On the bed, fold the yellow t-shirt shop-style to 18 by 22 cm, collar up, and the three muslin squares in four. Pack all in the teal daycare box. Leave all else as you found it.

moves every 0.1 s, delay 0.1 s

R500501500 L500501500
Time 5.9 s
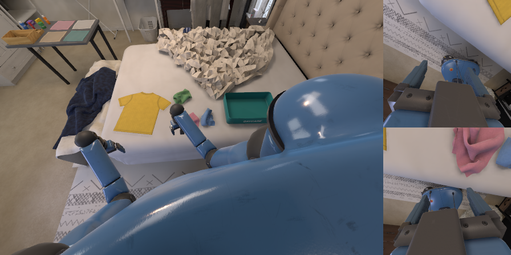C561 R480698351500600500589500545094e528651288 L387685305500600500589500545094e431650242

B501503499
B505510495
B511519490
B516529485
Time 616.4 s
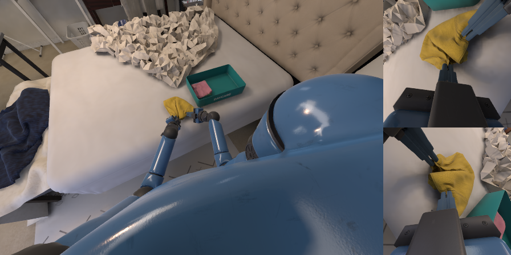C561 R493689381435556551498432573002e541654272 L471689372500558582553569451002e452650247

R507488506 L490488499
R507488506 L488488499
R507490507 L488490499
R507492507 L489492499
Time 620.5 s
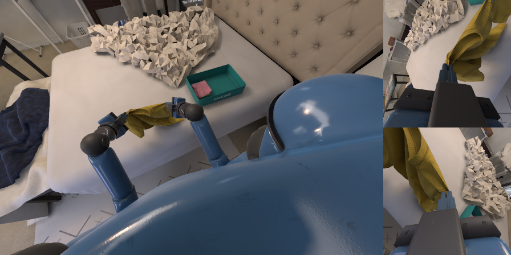C561 R467639361439551561511430570002e541654271 L418629337495553584551574456002e441653232

L498500496
R500501499
R500501500
hold
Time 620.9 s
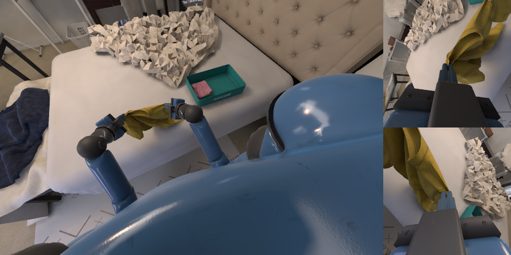C561 R466638359439551560511430570002e541654270 L418629335495554584551574456002e442653231

hold
hold
hold
hold
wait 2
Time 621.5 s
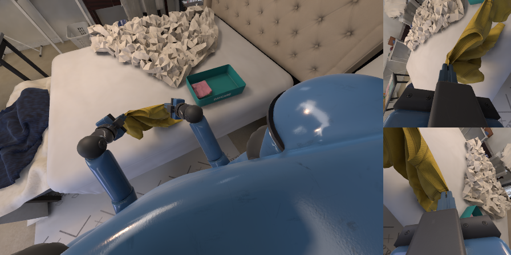C561 R466638359439551560511430571002e541654270 L418629335495554584551574456002e442653231

R500499500 L500498500
R500494500e498492503 L500493500e499492503
R500488500e499485502 L500488500e499485501
R500483500e499480502 L500483499e499480501
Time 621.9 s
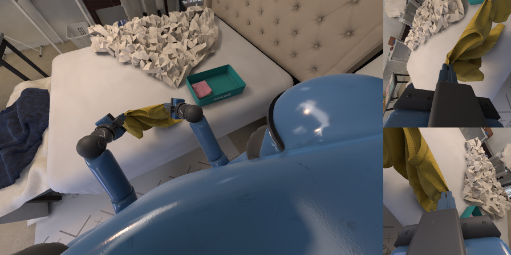C561 R466638359439551560511430571002e541654270 L418628335495553584551574456002e441653231

R500479499e497480504 L500479499e498479504
R500474500e495479506 L500474500e497478508
R500477500e496479505 L500477500e498479506
R500480500e498480503 L500480500e499479503
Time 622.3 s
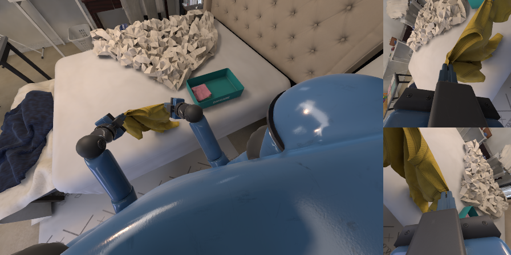C561 R466637359439551560511430571002e541654271 L418627335495553584551574456002e441653232

R501481500e498480502 L500481500e499479503
R501481500e498480503 L500480500e499479503
R500480500e498479503 L500480499e499479503
R500482500e498479502 L500482500e499479502
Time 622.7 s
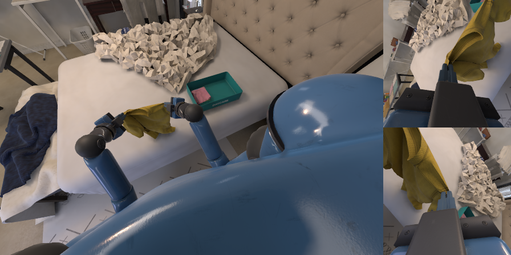C561 R466636359439551560511430571002e540654271 L418627335495553584551574456002e441653232

R500482500e499479502 L500482500e499479502
R500481500e498479502 L500481500e499479503
R500480500e498479503 L500480500e499479503
R500480500e498479503 L500480500e499479504
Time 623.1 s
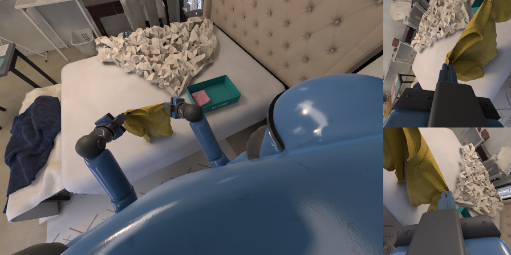C561 R466637359439551560511430571002e541654271 L418627335495554584551574456002e441653232

R500481500e498479502 L500481499e499479503
R500480500e498479503 L500480499e499479503
R501481499e498479502 L500480500e499479503
R501481500e498479502 L500480500e499479504
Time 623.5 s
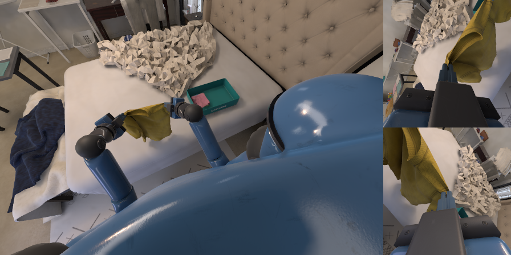C561 R466637359439551560511430571002e540654271 L418627335495554584551574456002e441653232

R500483500e499480501 L500483500e499479501
R500487500e501480499 L500487500e501480498
R500493500e500487500 L500493500e500487499
hold
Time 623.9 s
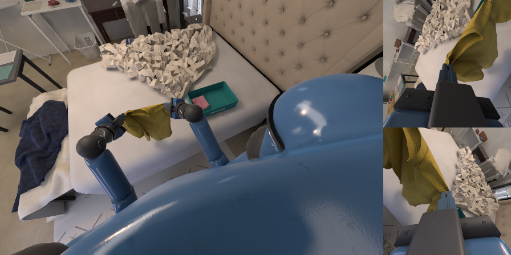C561 R466638359439551560511430571002e541654270 L418628335495554584551574456002e441653231

hold
hold
hold
hold
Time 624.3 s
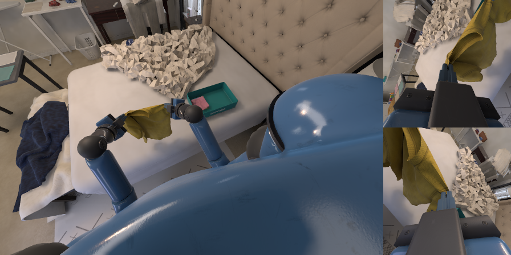C561 R466638359439551560511430571002e541654270 L418629335495554584551574456002e442653231

hold
hold
hold
hold
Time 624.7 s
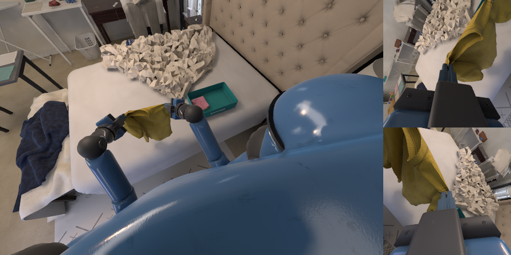C561 R466638359439551560511430571002e541654270 L418629335495553584551574456002e442653231

hold
hold
hold
hold
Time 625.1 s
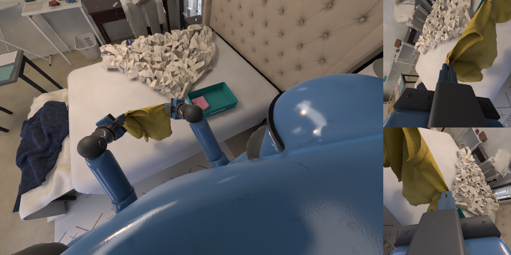C561 R466638359439551560511430571002e541654270 L418629335495554584551574456002e442653231

hold
hold
hold
hold
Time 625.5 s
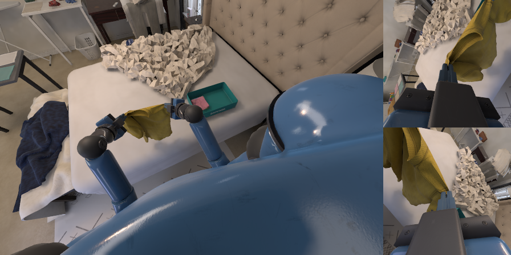C561 R466638359439551560511430571002e541654270 L418629335495553584551574456002e442653231

hold
hold
hold
hold
hold
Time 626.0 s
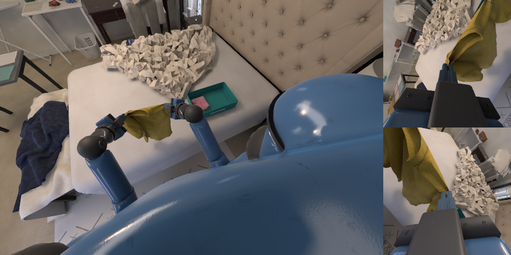C561 R466638359439551560511430571002e541654270 L418629335495553584551574456002e442653231

hold
R502502496500500499500 L502502496
R505504492 L504504492
R508507486499499499500 L507507486499500500500
R509510482499499498500 L509510482498500500500
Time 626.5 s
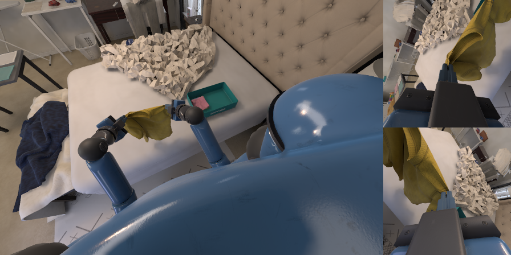C561 R468640356439552560510430571002e544654267 L419630332495554584551573455002e443653227

R510513481498499497500 L509513481497500499500
R510516482497499497500 L509516482497500498500
R508519485497499498500 L507519486497500498500
R505521489497499498500 L505521489496500499500
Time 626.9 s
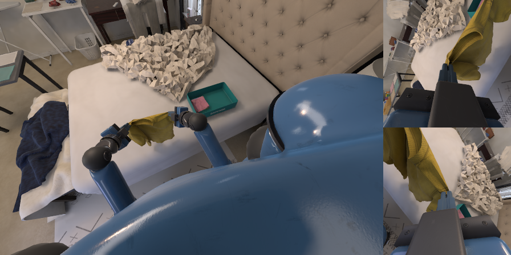C561 R471645349440556557506432573002e548653261 L423636325496557582552571453002e446654220

R504525492495499497500 L504524491495500498500
R504527494495500497500 L503527494495500497500
R502525497496500498500 L501525498497500498500
R499522501498500499500 L499522502
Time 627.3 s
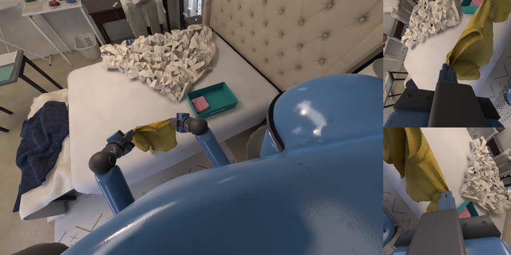C561 R473657345442563552503437578002e552652256 L424647322499563578555566448002e449653212

R496518508 L495518509499500500500
R493515514 L492515516
R490514520 L489514522
R489514523 L487513525
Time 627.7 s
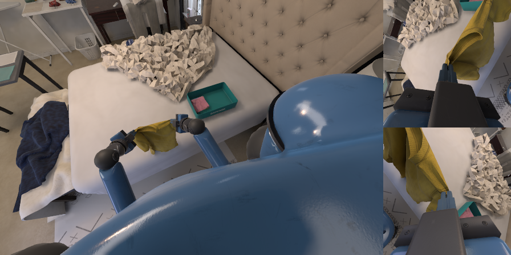C561 R471663350442563552503438578002e550653258 L422653327499564577555565447002e448653214

R489513524 L486513526
R490513522 L487513524
R490513519 L489513521
R491513517 L490514520
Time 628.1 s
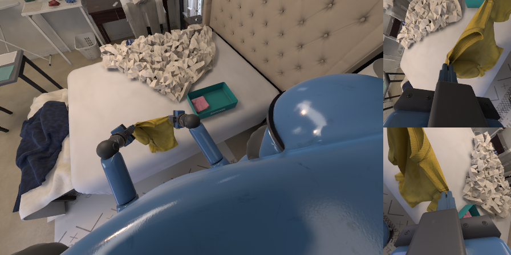C561 R466668360442563552503438578002e545654265 L416659338499564577555565447002e445654223

R492513517499500499500 L490514519499500500500
R492514518 L490514519499500499500
R492514518498501499500 L490515520499500499500
R491514518498501499500 L490515520498500499500
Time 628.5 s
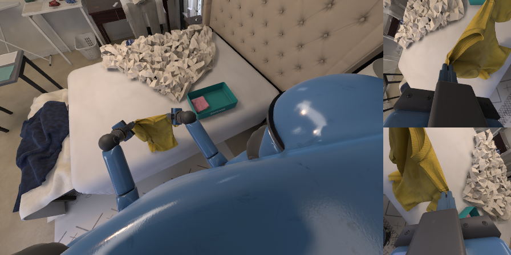C561 R462674368443564551502439579002e540654272 L412665347500565576555564446002e441653231

R491514518498500499500 L490515519498500499500
R492514517498500499500 L490515519498499499500
R492514517498500499500 L490515519498499499500
R492515517498500499500 L491515518498500499500
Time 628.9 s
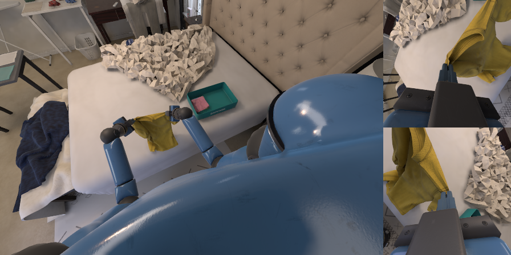C561 R458680376444567549502442581002e535653279 L408671356500567574556561444002e438652239

R492515517498500499500 L490515518498500499500
R492515517 L490516519
R492514517499500499500 L490516519498500500500
R492515516498500499500 L491516518498500499500
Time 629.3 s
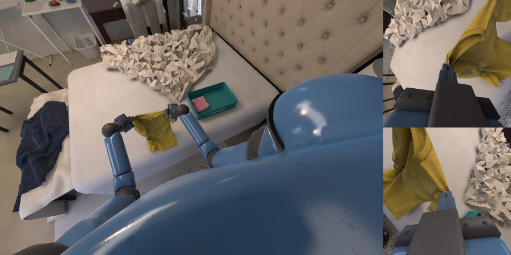C561 R454686383445569547501444583002e530651287 L403678364501569572557559443002e434649247

R492515516498500499500 L491516518
R492515516 L491516518499500499500
R492515516499500499500 L491516518498500499500
R492515516498500499500 L491516517498500500500
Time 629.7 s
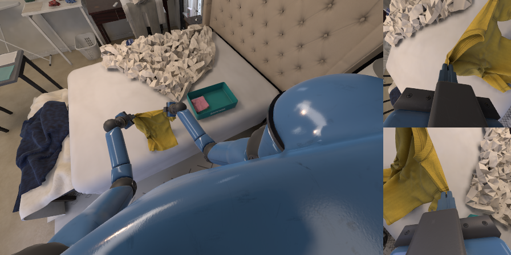C561 R450693391446571545500446584002e524648297 L399686373503571570558556441002e429644259

R493514515498501499500 L491516516498500500500
R494512513 L493514514
R495509509499500499500 L495510510499499499500
R498506505 L497507506
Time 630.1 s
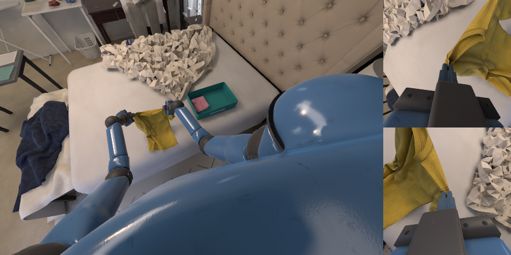C561 R448698397447572544500448585002e521645303 L396691379503572569558555440002e426640265

R499503502
hold
hold
hold
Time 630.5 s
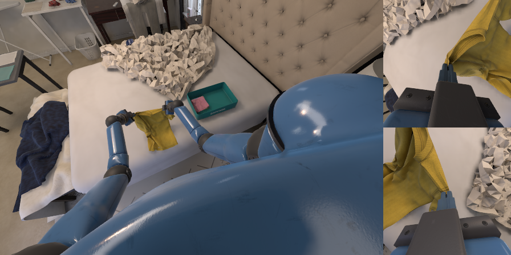C561 R447699398447573544500448585002e520643305 L395692380503573569559554440002e425639267

hold
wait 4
R501501500
R502501499 L500501499 B501500500
R502501498 L502501498 B502501500
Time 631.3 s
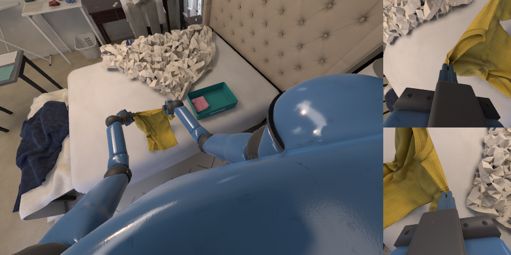C561 R447699398447573544499448585002e520643305 L396692380503573569559554440002e425639267

R503501497 L504501497 B504502500
R505501496 L505502496 B506503500
R506502495 L505502495 B508503500
R506502495 L506502495 B509503500
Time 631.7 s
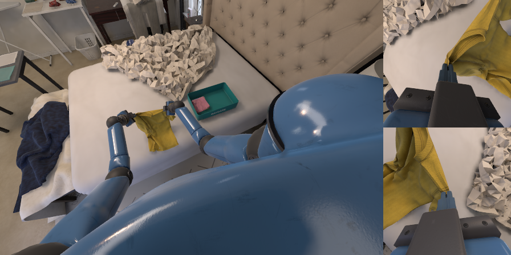C561 R449699396447573544499448585002e521645303 L397692379503573569559554440002e427640265

R508502494 L507501494 B510504500
R509500493 L509501492 B511505500
R510501491 L510501491 B511505500
R510501491 L510502490 B512505500
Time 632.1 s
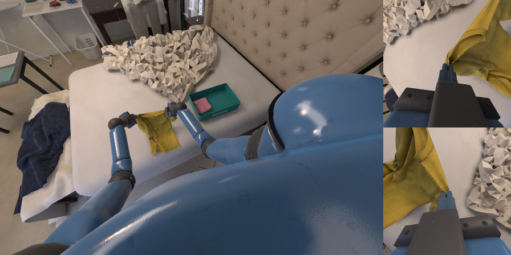C561 R453699392447573544499448585002e525647298 L402692375503573569559554440002e429643260

R511501490 L510501490 B513506500
R512501490 L511501490 B514506500
R512502490 L512501490 B515506499
R512502490 L512501490 B515506499
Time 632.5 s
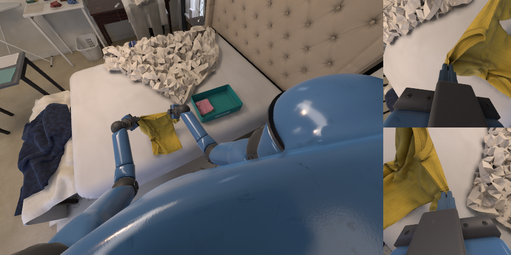C561 R458699389447573544500448585002e528649294 L406692371503573569559555440002e433646256

R512502490 L512502490 B515506500
R512501489 L512501489 B515506500
R512500490 L512501489 B515506500
R512501490 L512501490 B514506500
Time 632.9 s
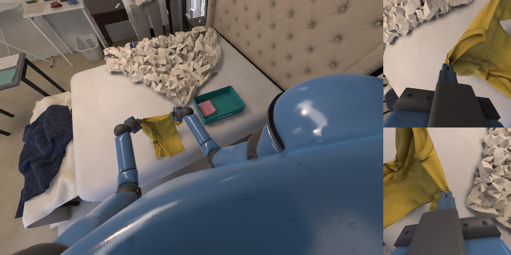C561 R463699384447573544499448585002e532651288 L411692366503573569559555440002e436648250

R511501490 L511501490 B514506500
R511502490 L511501490 B513506500
R510502491 L510501492 B512505500
R509501492 L509501492 B511505500
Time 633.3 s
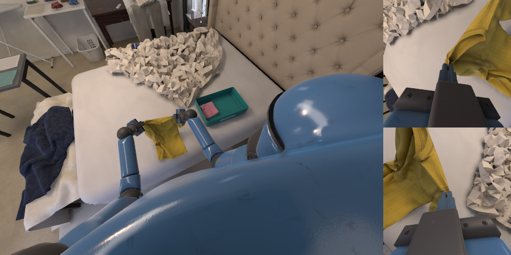C561 R468699379447573544500448585002e535652282 L416692362503573569559554440002e438650245

R509501493 L509501492 B511504500
R508500494 L508501493 B509504500
R507501494 L506501495 B508503500
R505501496 L505501496 B506503500
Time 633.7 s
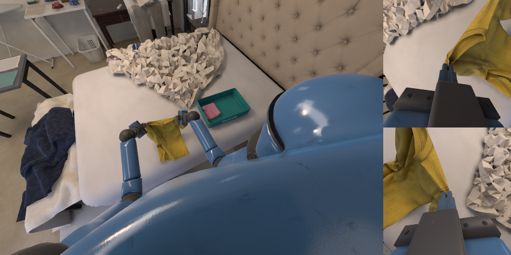C561 R472699376447573544499448586002e537653279 L420692359503573569559555440002e440651241

R504501497 L504501496 B505502500
R503501497 L503500497 B503501500
R502501498 L502500498 B502501500
hold
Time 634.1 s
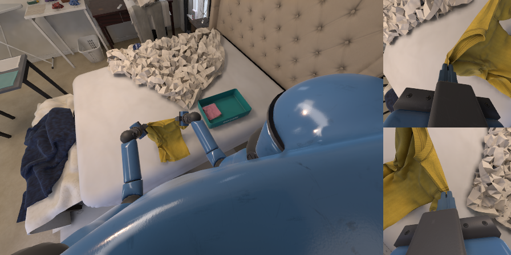C561 R473699375447573544499448585002e538653277 L421692357503573569559554440002e441652240

hold
hold
L500501500
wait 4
Re500503500 Le500503500
hold
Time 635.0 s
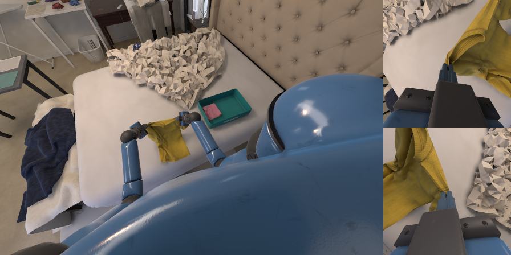C561 R473699375447573544500448585002e538653277 L421692357503573569559554440002e440652239

R500500500e500507500 L500500500e500507500
Re500510500 Le500509501
Re500511500 Le500511501
Re500511500 Le500511501
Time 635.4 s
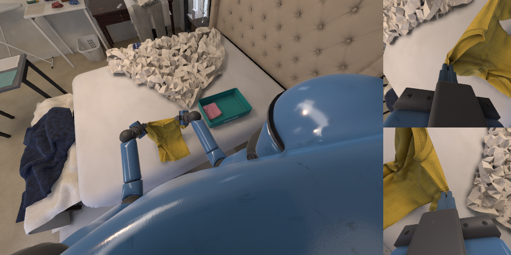C561 R473695375447573544500448585002e538654277 L421688357503573569559555440002e440652240

Re500513500 Le499512502
Re500514501 Le499514502
Re499516501 Le499515503
Re499517502 Le499516503
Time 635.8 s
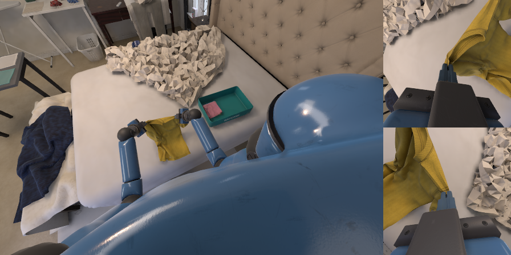C561 R473690375447573544499448585002e538653277 L421684357503573569559554440002e440652240

Re499518502 L500500500e499517504
Re499519503 Le499518505
Re498519504 Le498519505
Re498519505 Le498518506
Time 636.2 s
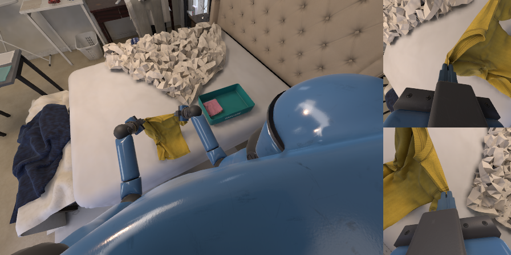C561 R473682375447573544500448585002e538653278 L421675357503573569559555440002e440651241

R500500500e498519505 Le498518507
Re497519506 Le498518508
Re497519507 Le498518508
Re497519507 Le498518509
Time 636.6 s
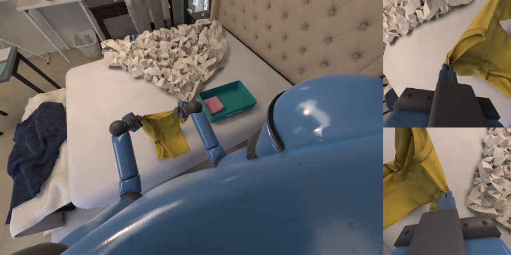C561 R473673375447573544500448585002e537653279 L421667357503572569559555440002e439651243

Re496519508 Le497518509
Re496519508 Le497517510
Re496519509 Le497517510
Re496518510 Le497517511
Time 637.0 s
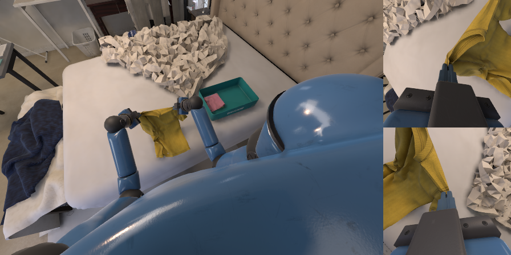C561 R473664375447573544500448585002e536653282 L421658357503573569559554440002e438650246

Re495518510 Le497516511
Re495518511 Le497516512
Re495518511 Le496516512
Re494518512 Le496515513
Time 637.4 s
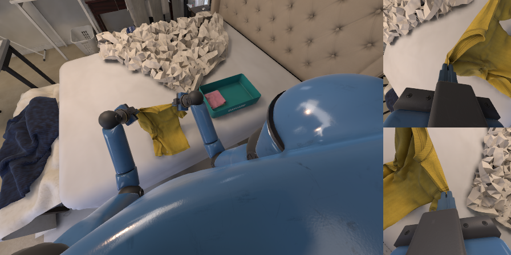C561 R473655375447572544500448585002e534652286 L421649357503573569559554440002e437649250

Re494517513 Le496515513
Re494517513 Le496515514
R500502500e494517514 L500501500e496514514
Re493516514 Le496514514
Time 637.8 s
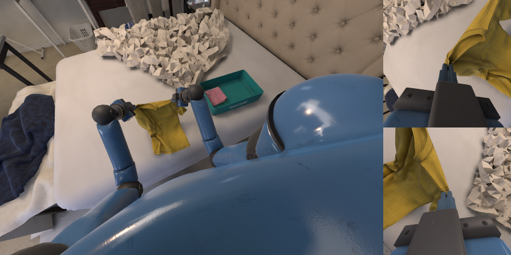C561 R473646375447573544500448585002e532651290 L421639357503572569559555440002e436647255

Re494514514 Le496512514
Re494512513 Le496510513
Re495509511 Le497507511
Re496507510 L500502500e497506509
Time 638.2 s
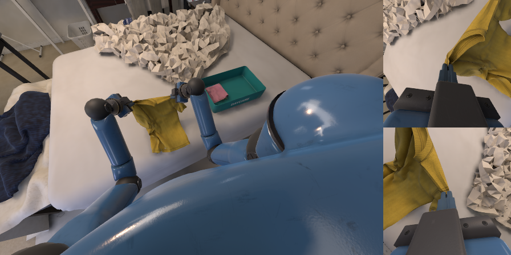C561 R473638375447572544500448585002e530649295 L421631357503572569559555440002e435644260

Re496506509 Le497505509
hold
R500502500e497504507 Le498503507
Re497504506
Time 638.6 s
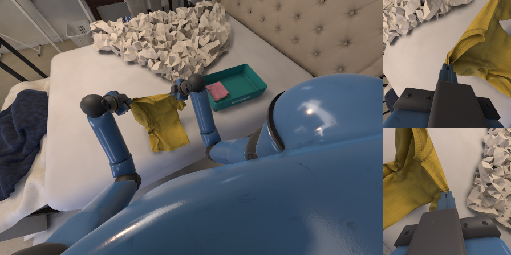C561 R473634375447573544500448585002e529648297 L421628357503573569559554440002e434643262

L500502499
hold
hold
hold
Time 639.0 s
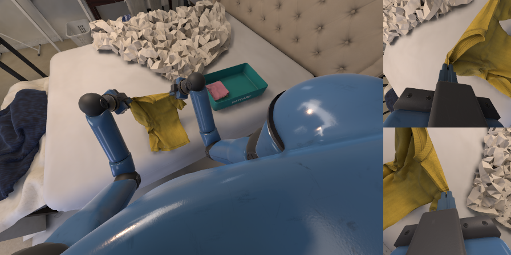C561 R473633375447572544500448585002e528648298 L421626357503573569559554440002e434643263

hold
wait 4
R500503502 L499503502
R498505505 L497506505
R496508508 L495510509
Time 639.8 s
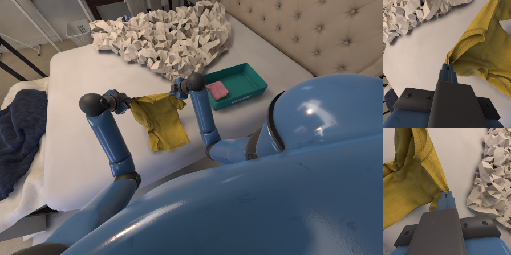C561 R473633376447573544499448585002e528648298 L421627358503573569559554440002e434643263

R494511511501500500500 L494513512
R494514514501500501500 L493515515
R493515515 L492516516501500501500
R493515515 L492517515
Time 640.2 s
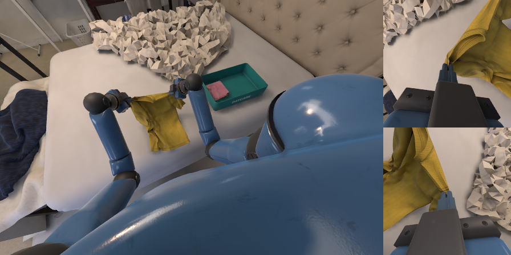C561 R470638381446572544500448585002e528648299 L418632364503573569559555440002e433642264

R493515514501500500500 L493518515
R493515514 L493518515
R493516514 L492518515
R493516514 L492518515
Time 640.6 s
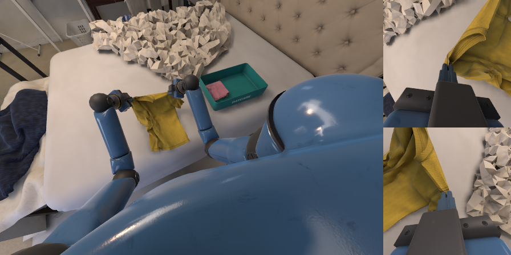C561 R467644387446572545500447585002e527647300 L415640370502572569558555440002e433642265

R494516514 L493518515
R494516514 L493518515
R494516514 L492519514
R493517513 L492519514
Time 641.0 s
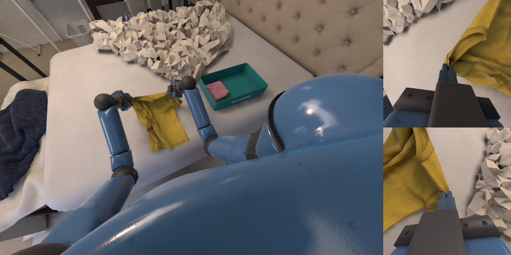C561 R464651394446572545500447585002e526646302 L412648377502572569558555440002e432640267

R493517513 L493518514
R494516513 L493519514
R494516513 L493520513
R494517512 L493519513
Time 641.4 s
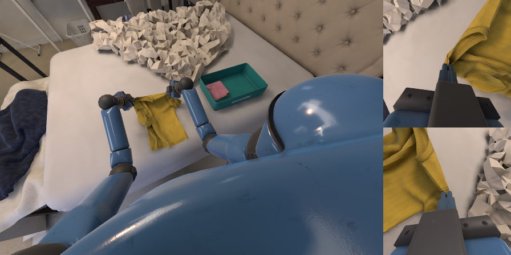C561 R461658400446572545500447585002e525645305 L409656383503572569558555440002e430638269

R493517512 L493519513
R493517512 L493520513
R494518512 L493520514
R494518513 L493520513
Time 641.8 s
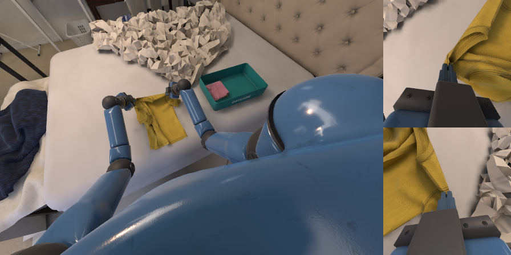C561 R458666405446572545500447585002e523643308 L406664390503572569558555440002e429636273

R494518513 L493519513
R494516511 L494518512
R494514509 L495516510
R496510506 L496512507
